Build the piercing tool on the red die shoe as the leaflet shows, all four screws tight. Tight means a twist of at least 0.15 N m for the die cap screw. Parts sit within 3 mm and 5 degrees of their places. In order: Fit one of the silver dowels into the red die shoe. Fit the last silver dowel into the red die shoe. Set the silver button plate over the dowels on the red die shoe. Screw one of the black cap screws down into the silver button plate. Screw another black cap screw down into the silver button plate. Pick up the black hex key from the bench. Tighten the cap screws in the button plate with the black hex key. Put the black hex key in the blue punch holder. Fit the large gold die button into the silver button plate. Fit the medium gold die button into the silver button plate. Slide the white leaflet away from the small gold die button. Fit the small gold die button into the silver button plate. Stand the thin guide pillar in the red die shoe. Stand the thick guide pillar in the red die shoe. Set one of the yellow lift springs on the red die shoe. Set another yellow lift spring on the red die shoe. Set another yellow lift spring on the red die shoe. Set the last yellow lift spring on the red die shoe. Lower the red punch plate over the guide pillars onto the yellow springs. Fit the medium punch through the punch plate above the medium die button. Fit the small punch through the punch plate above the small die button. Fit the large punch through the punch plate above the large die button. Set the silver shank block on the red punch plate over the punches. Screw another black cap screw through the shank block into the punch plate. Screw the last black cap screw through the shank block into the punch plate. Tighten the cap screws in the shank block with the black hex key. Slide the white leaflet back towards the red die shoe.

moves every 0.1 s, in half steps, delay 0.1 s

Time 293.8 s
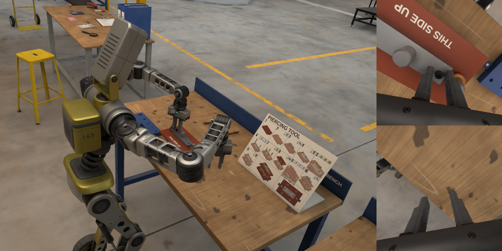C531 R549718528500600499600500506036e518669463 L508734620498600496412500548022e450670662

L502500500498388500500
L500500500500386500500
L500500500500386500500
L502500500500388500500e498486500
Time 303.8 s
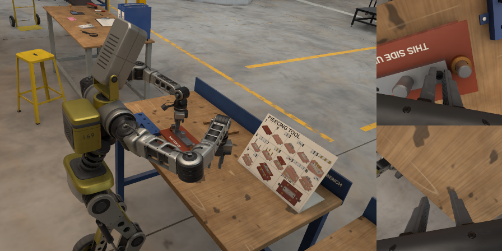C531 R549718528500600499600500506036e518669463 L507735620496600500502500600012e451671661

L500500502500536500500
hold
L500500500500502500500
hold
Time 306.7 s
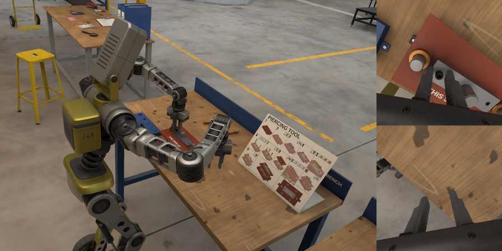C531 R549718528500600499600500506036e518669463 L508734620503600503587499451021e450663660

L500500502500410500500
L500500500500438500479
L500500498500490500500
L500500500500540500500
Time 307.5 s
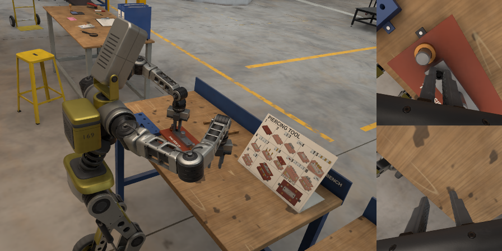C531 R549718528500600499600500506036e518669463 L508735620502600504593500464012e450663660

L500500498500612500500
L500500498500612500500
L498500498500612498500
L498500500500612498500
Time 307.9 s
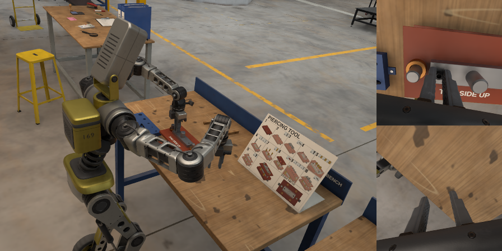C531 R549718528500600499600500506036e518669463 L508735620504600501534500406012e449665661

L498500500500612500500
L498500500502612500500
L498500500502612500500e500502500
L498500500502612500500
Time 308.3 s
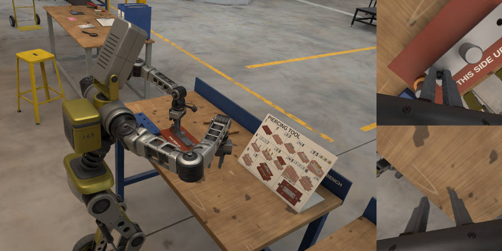C531 R549718528500600499600500506036e518669463 L508735619504600497451500413012e448668663

L498500502502612500500
L498500502500612500500
L498500502500612500500
L498500502502612500500
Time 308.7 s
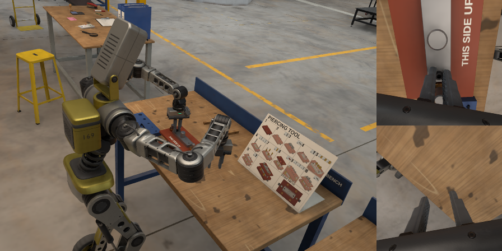C531 R549718528500600499600500506036e518669463 L508735619501600495402500480012e449669662

L500500502502612498500
L500500502500612498500e505502497
L499500504500612500500
L499500504500612500500
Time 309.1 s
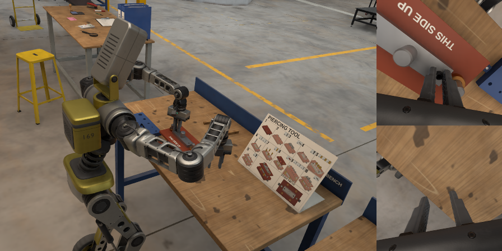C531 R549718528500600499600500506036e518669463 L508735619498600496421500561012e450671662

L500500502500612498500
L502500502502608498500
L502500502502590500500
L502500502500568500500
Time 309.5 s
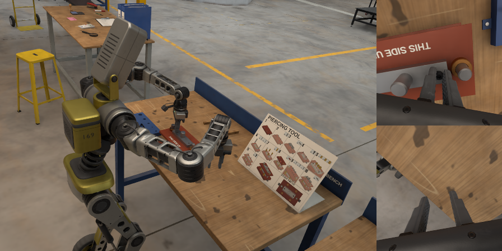C531 R549718528500600499600500506036e518669463 L507735620496600500493500600012e451672661

L502500502500538498500
hold
L502500500500500500500
hold
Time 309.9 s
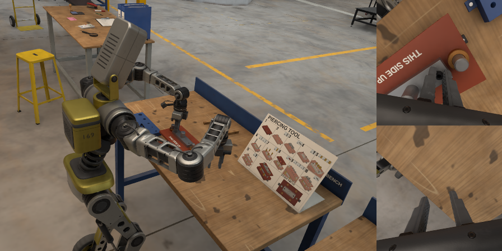C531 R549718528500600499600500506036e518669463 L507735620496600501526500597012e451672661

hold
L502500500500472500510e500494500
L500500500500444500509
L500500498500418500500
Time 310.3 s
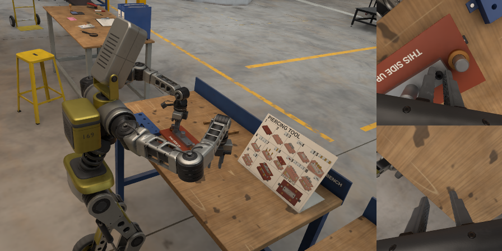C531 R549718528500600499600500506036e518668463 L508735620496600501517500598022e451672661

L500502498500398500500
L500500500500388500500e495494503
L500500500500388500500
L500498498498388500500
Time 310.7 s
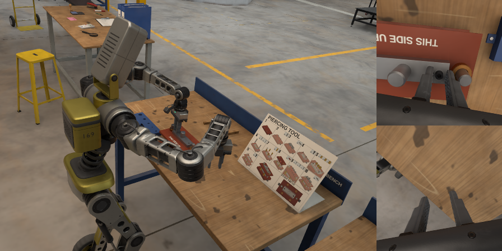C531 R549718528500600499600500506036e518668463 L508735620496600498447500585021e450671661

L500500498498388500500
L500500500500388500500e493488503
L502500500500388500500
L502498500500388500500
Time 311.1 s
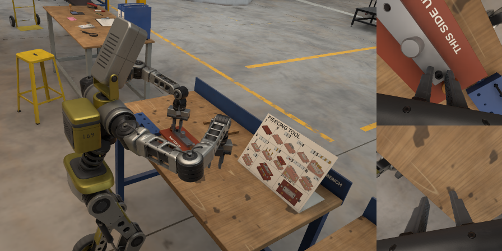C531 R549718528500600499600500506036e518669463 L508735620499600496401500516021e449670662

L502500500500388500500
L500500500498388500500
L500500500498388500500
L502500500500388500500
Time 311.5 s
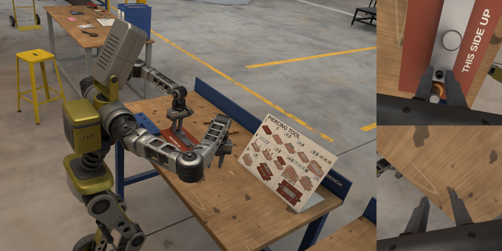C531 R549718528500600499600500506036e518669463 L508735620503600496423500436021e448668663

L502500500500388500500
L500500502500388500500e505486495
L500500502498388502500
L500500500498388500500
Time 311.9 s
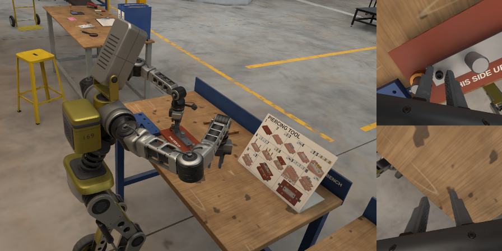C531 R549718528500600499600500506036e518669463 L508735620505600500499500400021e448666662

L498502500500388500500
L498500500500388500500e507486491
L500500502500388500500
L500500502500388500500
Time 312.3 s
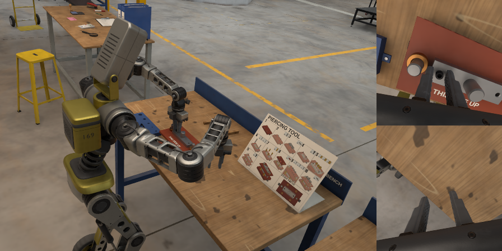C531 R549718528500600499600500506036e518668463 L508735620503600503575499434021e450664661

L498500500498390502500
L500498500498408500500
L500500500500438500479
L500500500500490500500
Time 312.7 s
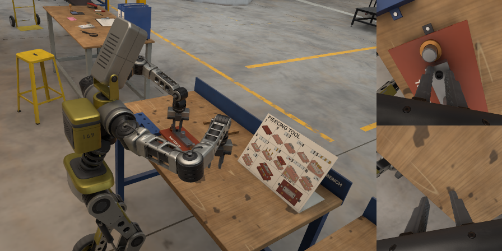C531 R549718528500600499600500506036e518668463 L508735620500600504600499507021e451663659

L500500500500542500500
L500500500500580500500e495500503
L500500500500602500500
L500500500500610500500
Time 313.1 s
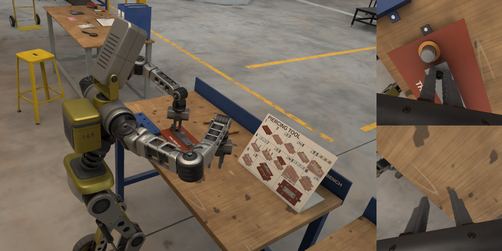C531 R549718528500600499600500506036e518669463 L508735620501600504599500485012e451663659

L500500500500612500500
L500500500502612498500
L500500500502612498500
L500500500500612500500e495504505
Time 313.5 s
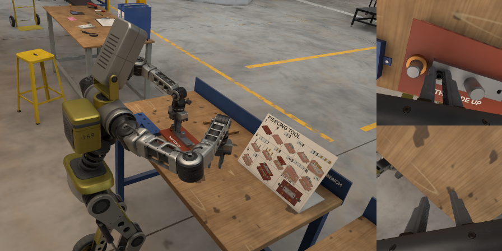C531 R549718528500600499600500506036e518669463 L508735620504600502554499416012e449665661

L500500500500612500500
L500500500502612500500
L498500500502612500500
L498500500500612500500
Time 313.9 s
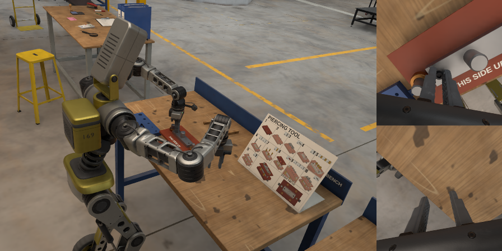C531 R549718528500600499600500506036e518668463 L508735620504600498471500404012e448667662

L498500500500612500500
L498500500502612498500
L498500500500612498500
L498500502500612500500e505502497
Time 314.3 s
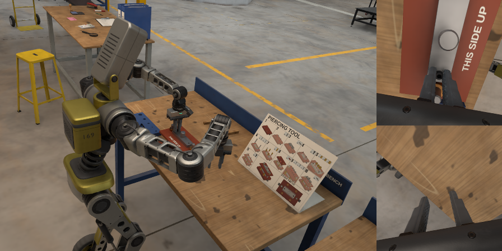C531 R549718528500600499600500506036e518669463 L508735619502600496409500459012e448669663

L498500502502612500500
L498500502502612498500
L500500502500612500500
L500500502500612500500
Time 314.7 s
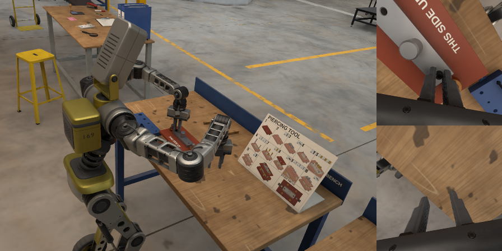C531 R549718528500600499600500506036e518668463 L508735619498600496409500542012e449671662

L500500502500612498500
L500500502502614498500
L500500502502610498500
L500500502500590500500e503494496
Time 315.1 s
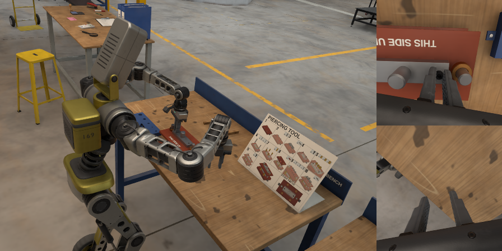C531 R549718528500600499600500506036e518668463 L507735620496600499473500596012e451672661

L500500502500568500500
L500500502500538500500
hold
hold
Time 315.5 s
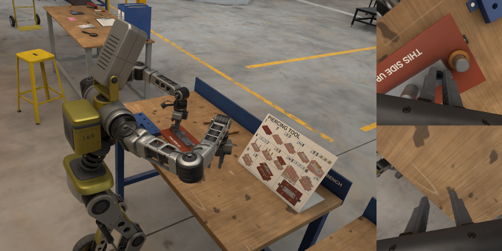C531 R549718528500600500600500506036e518669463 L508735620496600500524500597012e451671661

L500500500502500500510
hold
L500500500500500500500
hold
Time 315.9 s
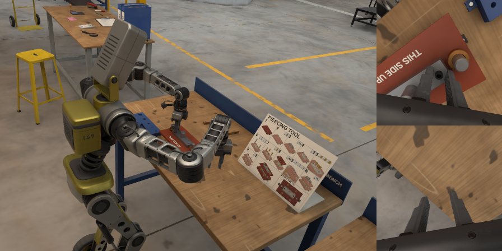C531 R549718528500600499600500506036e518669463 L507735620496600501525500597022e451671660

hold
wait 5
L498478502500496500500
L489456508500488500510
L462454535500476500500
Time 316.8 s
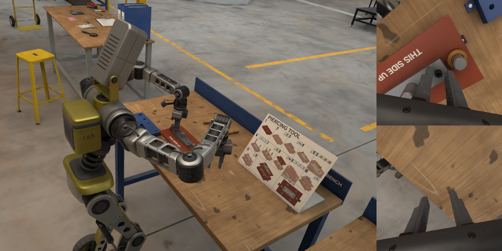C531 R549718528500600499600500506036e518669463 L507732620496600501523500597024e451670661

L431466564500464498500
L414488584498462498500
L407508591498464500500
L403518592500464500500e380508544
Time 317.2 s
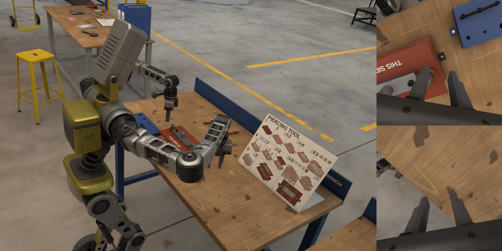C531 R549718528500600499600500506036e518669463 L492726635498600499497500600032e435667671

L403518592500464500500
L404516592500464500500
L404516592500464500500
L404516592502464500500
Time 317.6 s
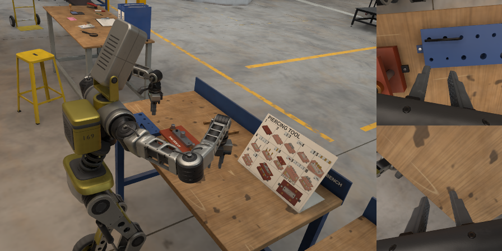C531 R549718528500600500600500506036e518670463 L470730656499600499469501595032e406670679

L403518592502464500500
L405524590500464500500
L412532585500464500500
L426542571502464500500
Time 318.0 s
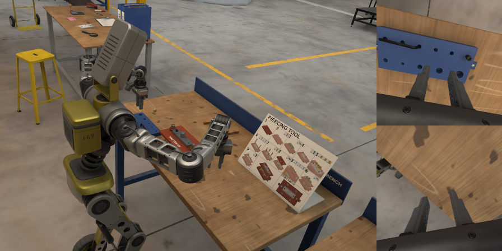C531 R549718528500600500600500506036e518670463 L449735676500600498444501583032e380675676

L445552554502468500500
L469554532502476500500
L486546514502484500500
L495526505500490500500
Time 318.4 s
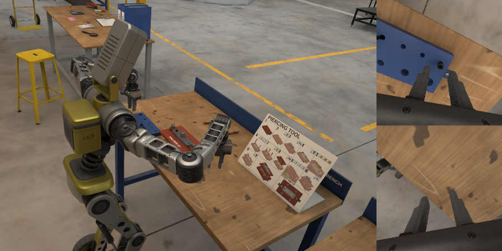C531 R549718528500600499600500506036e518670463 L438746686500600499428500569032e369678672

L500508500500496500500
hold
L500500500
Re498490498 L500502500e502488500
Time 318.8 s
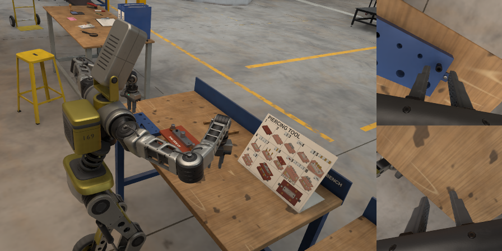C531 R549718528500600499600500506036e518670463 L438748686500600500426500567032e369678672

L500512500
L502524500
L500530500500502500500
L502526500
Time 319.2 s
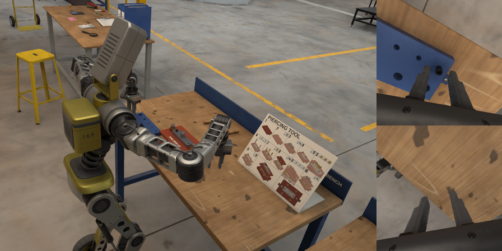C531 R549718528500600499600500506036e518668463 L438752686500600500426500567032e370677672

hold
L500504500
hold
L500500500500500500468
hold
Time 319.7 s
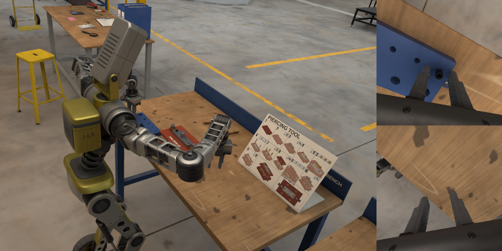C531 R549718528500600499600500506036e518668463 L438755686500600500426500568032e371678673

hold
hold
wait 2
L500476500500496500500
L501452496500488500500
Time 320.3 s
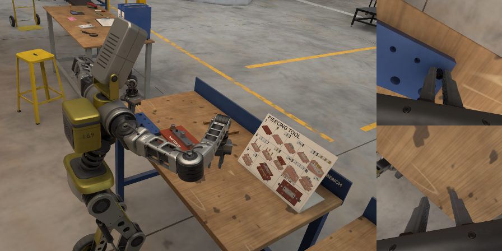C531 R549718528500600499600500506036e518668463 L438755686500600500426500568012e371678673

L506438475500458500500
L514436450500430500500
L524450425500418500500
L531468408498416500500
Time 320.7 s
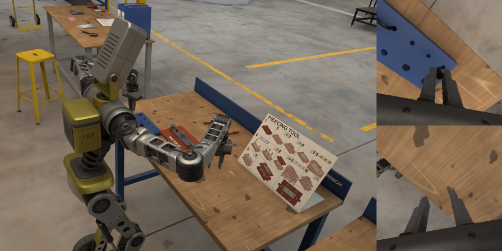C531 R549718528500600499600500506036e518668463 L440742681500600500409500542012e369676672

L536478400498418500500
L538482401498418500500
Re500502500 L542484401498418500500e569490523
L547482404498418500500e585486524
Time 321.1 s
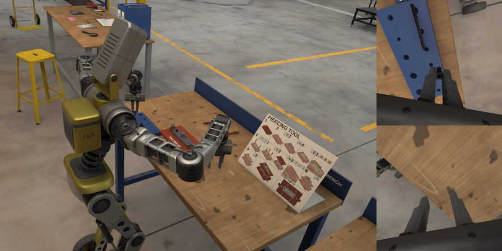C531 R549718528500600499600500506036e518668463 L447736659500600500402500481012e377676675

L551480409498416500500e600488518
L556480412498414500500e614486510
L565482411498410500500e621482503
L573480412498406498500
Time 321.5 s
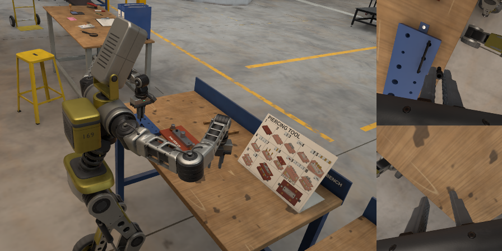C531 R549718528500600499600500506036e518668463 L459732639500600500432500427012e400673679

L580478413500404500500
L588476417500400500500
L598476420498398498500
L605476423498396498500
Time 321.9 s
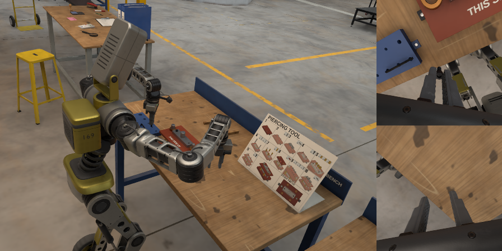C531 R549718528500600499600500506036e518669463 L476727619500600501499501400012e429668674

L610478430498396500500
L617478437500398498500
L622478444500400498500e585476412
L615486451500402498500e573486412
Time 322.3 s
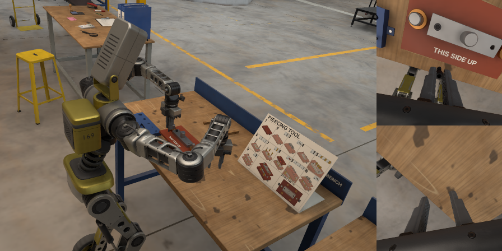C531 R549718528500600499600500506036e518669463 L501722604500600500570500428012e453665657

L595508464500406498500e554502426
L570528477500418498500
L538536490498444498500
L514534500500468498500
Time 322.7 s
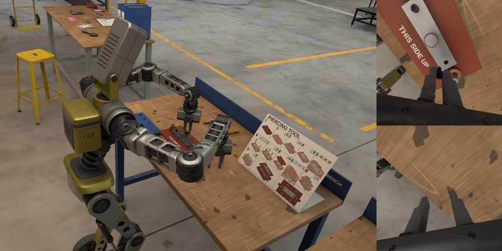C531 R549718528500600499600500506036e518668463 L522723594499600500599501490012e466664640

L503520505500486498500
hold
hold
hold
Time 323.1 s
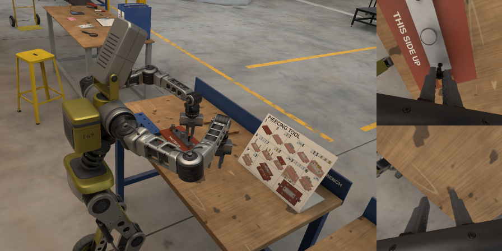C531 R549718528500600499600500506036e518668463 L523727594501600500600499505012e467666639

hold
L500502500
L502504502
L502508502
L502510502502500500500
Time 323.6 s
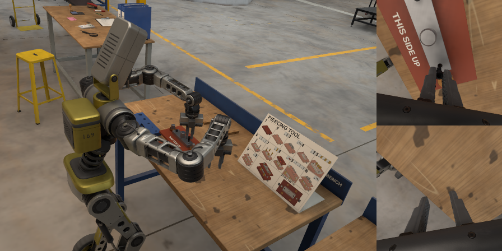C531 R549718528500600499600500506036e518668463 L524728595501600500600499504012e467667639

L502510502
L502510500
L502510500
L500510500
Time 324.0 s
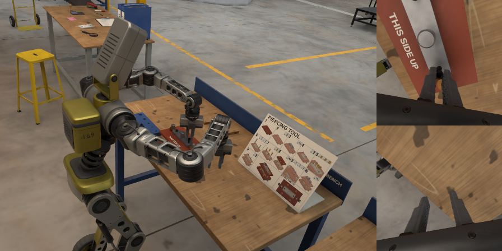C531 R549718528500600499600500506036e518668463 L524730595500600501600500504012e468668639

L500510500
L500510500
L500510500
L500510500
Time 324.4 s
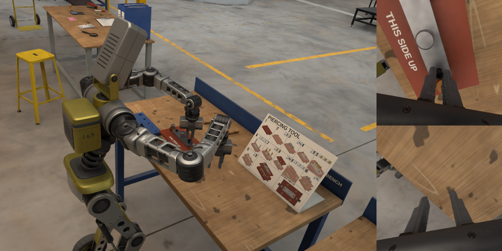C531 R549718528500600499600500506036e518668463 L524733595500600501600499504012e468669639

L500508500
hold
hold
hold
L500500500500526500500
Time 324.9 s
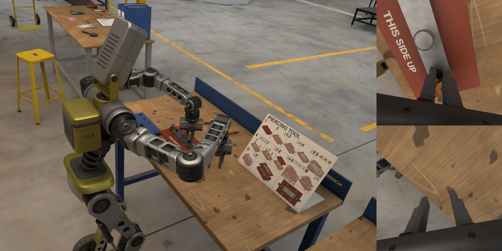C531 R549718528500600499600500506036e518668463 L524734595500600501600500504012e468670639

L500500500500554500500
L500500500500580500500
L500500500500600500500
L500500500500608500500
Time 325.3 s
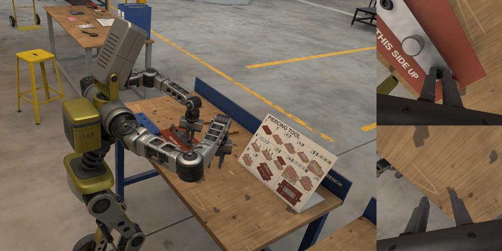C531 R549718528500600499600500506036e518668463 L524734595501600501595500467012e468670639

L500500500500608500500
L500500500500608500500
L500500500500610500500
L500500500500610500500
